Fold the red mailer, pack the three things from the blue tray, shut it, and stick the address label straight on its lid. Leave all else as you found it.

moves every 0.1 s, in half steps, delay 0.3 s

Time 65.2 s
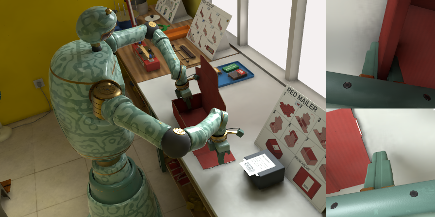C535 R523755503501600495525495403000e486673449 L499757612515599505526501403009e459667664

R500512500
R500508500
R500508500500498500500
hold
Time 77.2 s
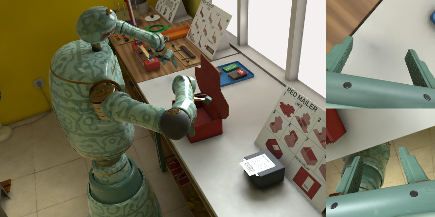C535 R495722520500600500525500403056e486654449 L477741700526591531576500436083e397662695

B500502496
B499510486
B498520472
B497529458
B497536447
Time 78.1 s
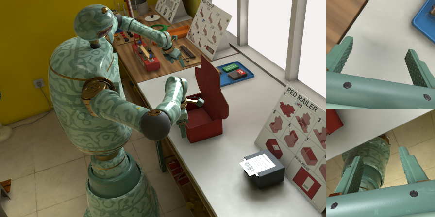C535 R484722520500600500510500400056e462654451 L494740700531591527566500425083e417662709

B498540442
R499500498 B498533452
B498524465
B498514480
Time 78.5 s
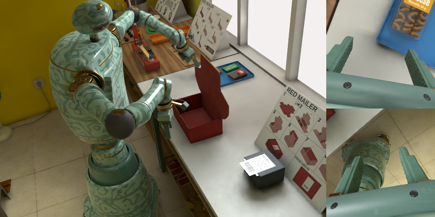C535 R470721522500600500489500401056e435654459 L516741696535591520549500413083e442662720

hold
hold
hold
hold
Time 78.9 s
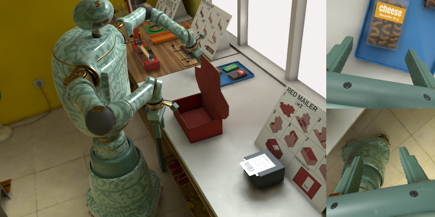C535 R464721523500600500481500402056e426654462 L526741693537591517541500409083e451662723

L498500501
hold
hold
hold
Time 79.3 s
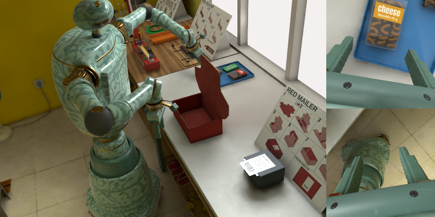C535 R464722523500600500481500402056e426654463 L526741693537591517541500409083e451662723

hold
L511510504
L523522506500502500500
L536534509500504500500
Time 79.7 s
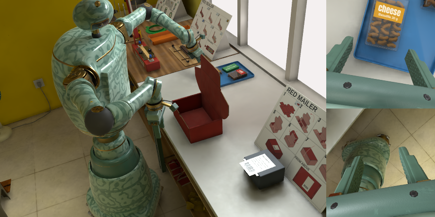C535 R464722523500600500481500402056e426654463 L525741693537591517541500409083e451662723

L544544512500504500500
L541542511500504500500
L529536508
L516530505
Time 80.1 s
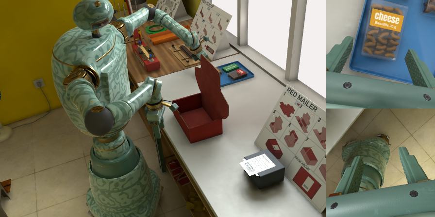C535 R464722523500600500481500402056e426654463 L533748695537591516539500408083e458664719

L506524504
L503516501
L500512500
hold
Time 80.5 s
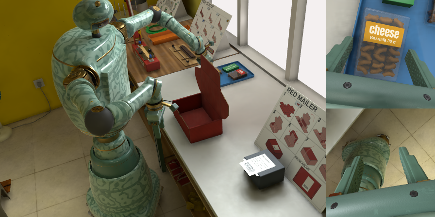C535 R464722523500600500481500402056e426654463 L537755696537591516538500408083e462665716

L500502500
hold
L500502500497500499485
hold
hold
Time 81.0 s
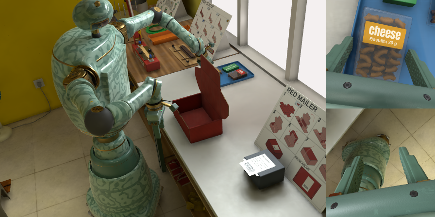C535 R464722523500600500481500402056e426654463 L538757697537591516538501408083e464666715

hold
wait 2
L497488499
L497470499
L496450496500500500500
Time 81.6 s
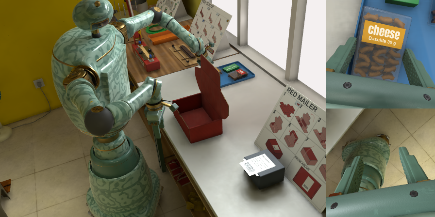C535 R464722523500600500481500402056e426654463 L538756697538591516538500408073e463666715

L488438490501502502500
L468442471500504504500
L446454451497504508500
L427464434496506511500e481484512
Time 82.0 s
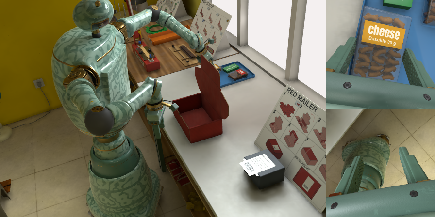C535 R464722523500600500481500402056e426654463 L537749696538591515538500408073e461665717

L411472421496508513500
L406474415496508515500
L405476413496508515500
L405476413496508515500
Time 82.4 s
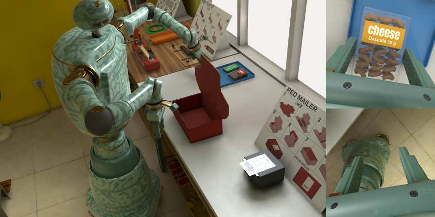C535 R464722523500600500481500402056e426654463 L522738681532594511533500406073e454661721

L407476413496508515500
L414476409496512513500
L424478402496516513500e560474459
L438478395498518510500
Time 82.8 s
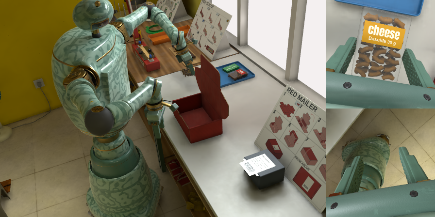C535 R464722523500600500481500402056e426654463 L502733662523597507528500404073e457660720

L455480388499518507500
L477486382500516500500
L495492379500514491500
L514496377499508485500
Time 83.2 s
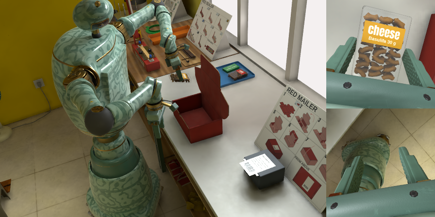C535 R464722523500600500481500402056e426654463 L490729642517598503517501401073e468655711

L528500378498504483500
L538504380500498482500
L542508383500492482500
L545516393499490485500
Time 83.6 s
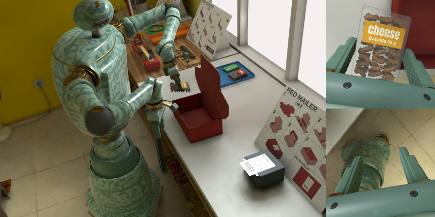C535 R464722523500600500481500402056e427654463 L492727612527596503509501400073e491649677

L543526407500490487500
L537544436499492489500
L528560466498494492500
L517570485
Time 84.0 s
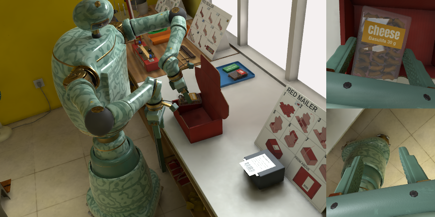C535 R464722523500600500481500402056e426654463 L503731589537593507516501401073e495651650

L507574496
L502568499
L500558500
L498544501
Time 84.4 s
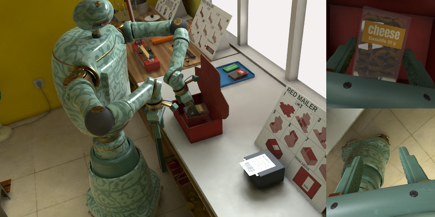C535 R464722523500600500481500402056e426654463 L507746585540591508519501402073e496663644

L498530501
L498518501
L498508501
L498508501
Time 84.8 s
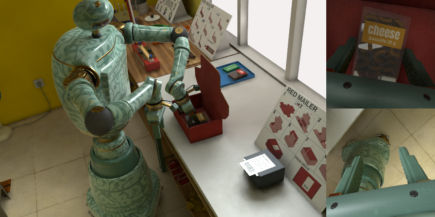C535 R464722523500600500481500402056e426654463 L507756585540591508518500402073e495670643

hold
hold
L500500500500500500500
hold
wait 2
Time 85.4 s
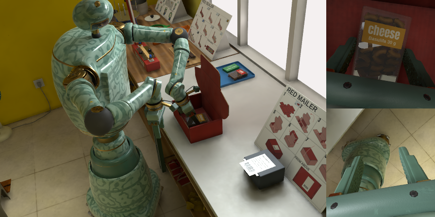C535 R464722523500600500481500402056e426654462 L507757585541591508518500402073e495670642

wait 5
L500500500500500500517
hold
hold
L498498501
L498486501
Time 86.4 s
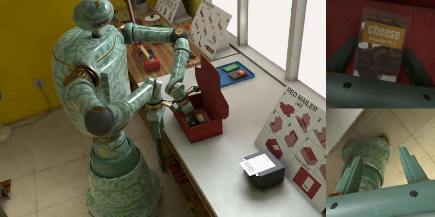C535 R464722523500600500481500402056e426654463 L507757585541591508518500402085e495671642

L498464501498500501500
L496436500
L494406501
L487396509501502502500
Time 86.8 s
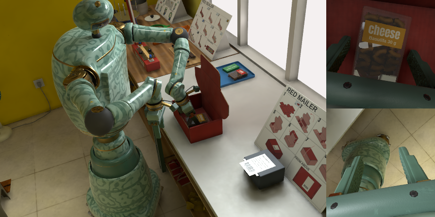C535 R464722523500600500481500402056e426654463 L507756585541591508518500402090e495670643

L473410527501504506500
L463436556500508509493
L455464585501512511500
L452484605501512515500
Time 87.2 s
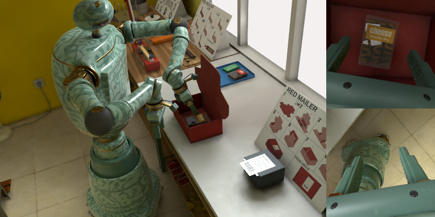C535 R464722523500600500481500402056e426654463 L506737586540591507517499402090e496657646

L452490614500508518500
L458494617498504519500
L464498621499498521500
L475504620500492518500
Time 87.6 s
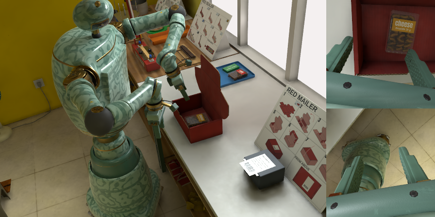C535 R464722523500600500481500402056e426654462 L495728605531595503509500400083e492649673

L492506618502488513500
L514512616503484505500
L536518612502482499500
L558520598504480494500
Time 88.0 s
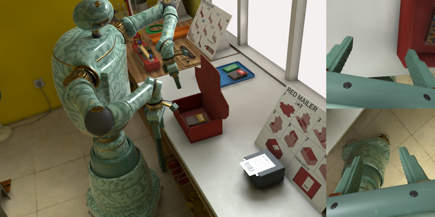C535 R464722523500600500481500402056e426654462 L488727628519598501510499401083e481651696

L582520578504482491500
L601518559506486490500
L612516549505488488500
L618516544505488488500
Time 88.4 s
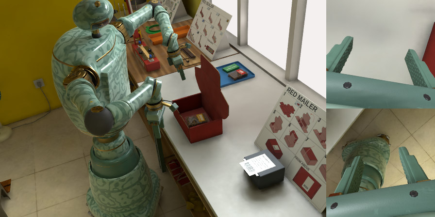C535 R464721523500600500481500402056e426654462 L495731652518598504523499403083e463657716

L619516541504488489500
L619516541503490487500e538500468
L619516541504490487500
L619514541504490487500
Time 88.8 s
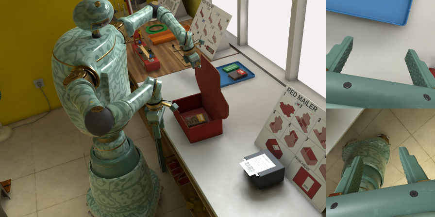C535 R464722523500600500481500402056e426654463 L522735665525596510534501406083e467659712

L616516540504490487500
L603514536505490488500
L580510529504492491500
L550506520501496493500
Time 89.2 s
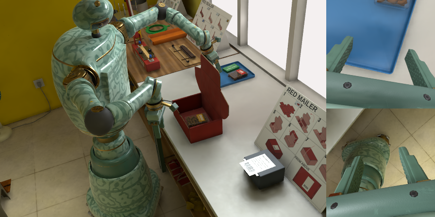C535 R464722523500600500481500402056e426654463 L548739674532594515541501409083e477661703

L521502507500498496500
hold
hold
hold
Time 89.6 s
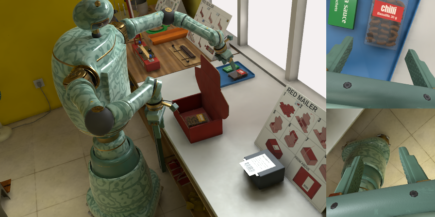C535 R464722523500600500481500402056e426654463 L563741679535592518546500411083e482664697

L513508507
L527518513500502500500
L541530520
L552536523502502499500
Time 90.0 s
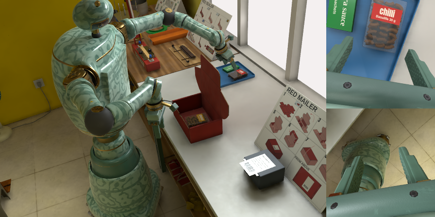C535 R464722523500600500481500402056e426654463 L563741679536591518546500411083e482665696

L551538521502504499500
L543536519
L528532515
L515528508
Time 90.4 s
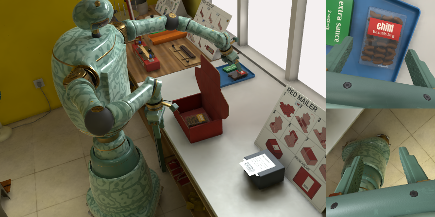C535 R464722523500600500481500402056e426654463 L572747683536592518545500410083e486670688

L508524503
L503522501
L501518502e502518477
L501512502e503514479
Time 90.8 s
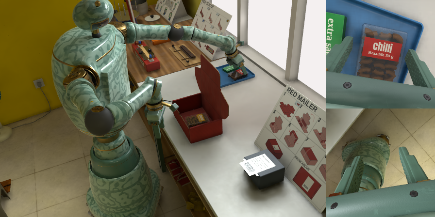C535 R464722523500600500481500402056e426654463 L578755686536592518543500410083e490681673

L501506502e502508486
Le500502496
hold
L498500501500500500485
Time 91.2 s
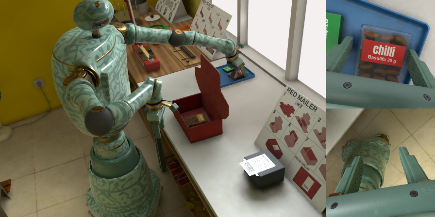C535 R464722523500600500481500402056e426654462 L579758687536591518543500410083e491684669

hold
hold
hold
hold
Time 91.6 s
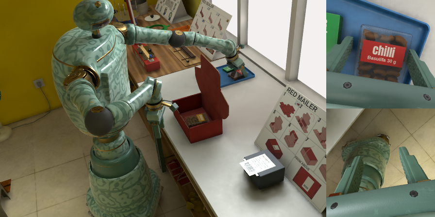C535 R464722523500600500481500402056e426654462 L579758686537591518543500410074e491685668

hold
L500484500
L499468498
L495450498
L485440496498502501500
L462444488497504504500
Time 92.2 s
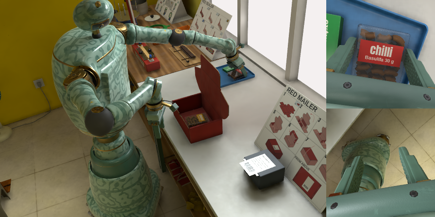C535 R464722523500600500481500402056e426654462 L579756686537591518543501410074e491683670

L436454476498504505500
L408466468496506506500
L390474464496508509500e452454578
L384478460496508511500
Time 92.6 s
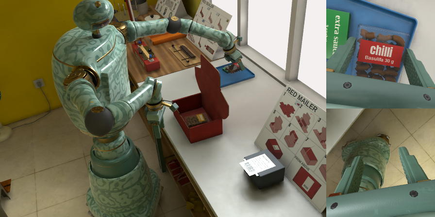C535 R464722523500600500481500402056e426654462 L571744683536592517541501409074e486669690

L383480458497508513500
L383482458497508513500
L384482460496506511500
L384480460496506511500
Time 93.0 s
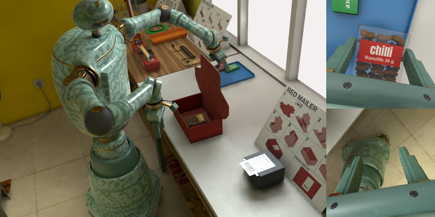C535 R464722523500600500481500402056e426654462 L550740676532594513537500407074e477662703

L384480460496508511500
L384482460496508511500e468490525
L385482457496508511500
L392480449499510512500
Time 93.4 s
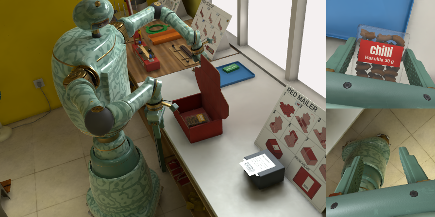C535 R464722523500600500481500402056e426654463 L521735665526596508531500405074e465659714

L404480438499512512500
L424480420498516510500
L444480403497518508500
L468484393499518503500
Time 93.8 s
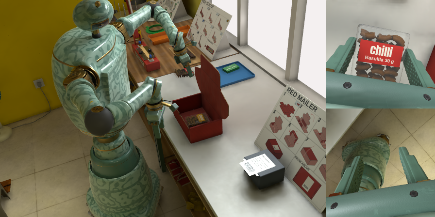C535 R464722523500600500481500402056e426654462 L500731655520598505525500403074e462658717

L492488386501516497500e589470392
L512494382500512491500e581474381
L529498380498508483500
L539502382499502480500
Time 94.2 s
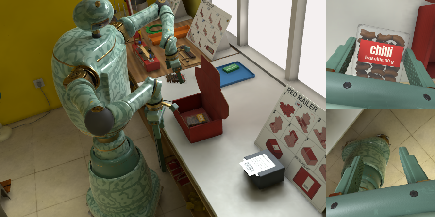C535 R464722523500600500481500402056e426654463 L491728634518598503513501401074e475653704

L545506385500496482500
L550508390501492484500
L552514398501490484500
L547528420498490487500
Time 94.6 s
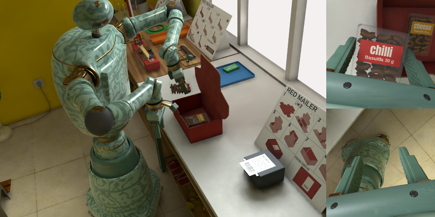C535 R464722523500600500481500402056e426654463 L498728608530595504510501400074e491649677

L539544444498492492500
L528560470
L515568490
L505564497499500498500
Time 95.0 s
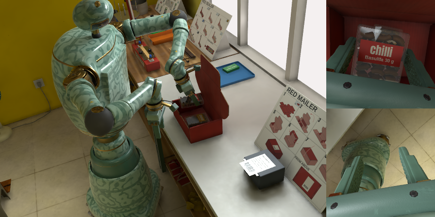C535 R464722523500600500481500402056e426654463 L511734588539592508518501402074e496655650

L502554499
L499540498
L497528499
L498516501
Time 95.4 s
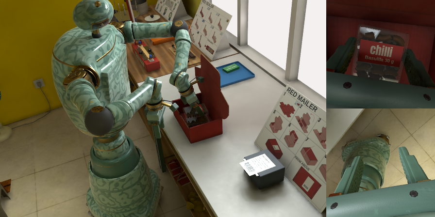C535 R464722523500600500481500402056e426654463 L513747587540591508519500402074e496663647

L500508500
hold
hold
hold
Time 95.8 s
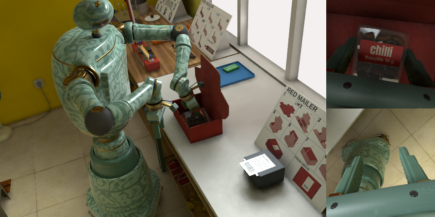C535 R464722523500600500481500402056e426654463 L513753587540591508518500402074e495668646

L498500501500500500516
hold
hold
L500498500
L495484498
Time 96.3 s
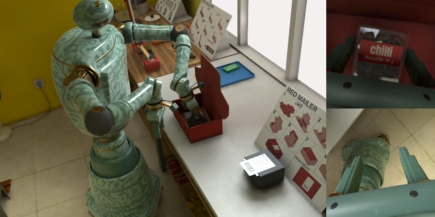C535 R464722523500600500481500402056e426654463 L513753587540591508518500402090e495668646

L485462496
L473434496
L463410494
L458408510499502503469
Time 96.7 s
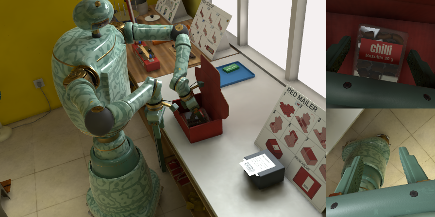C535 R464722523500600500481500402056e426654463 L511749586540591507518500402090e496666646

L457428539501506506500
L455454572501510511500
L453474598500514513500
L451486612499512516500
